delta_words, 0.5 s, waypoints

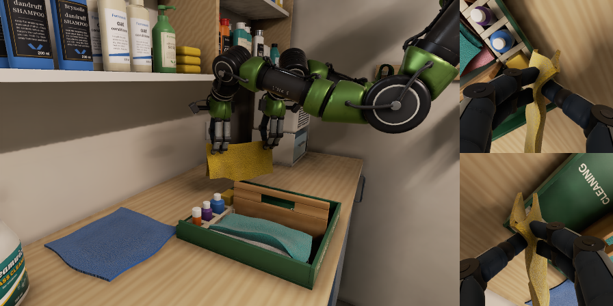R 121 197 801, -7 100 1, 37 4 -93, 1, tips 0 -16 145, 12 1 146, -12 4 146. L -32 198 740, -5 100 2, -37 -4 93, 1, tips 0 12 143, 12 -5 147, -12 -6 144. Base. Camera 386, 1 27 96, 100 -2 0

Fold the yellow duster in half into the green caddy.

R right 2 near 1 tipaway 0 close 1t500511495i500492496m500491496 L right 1 away 1 cw 1 close 1t500491496i500509495m500504498 B500500500
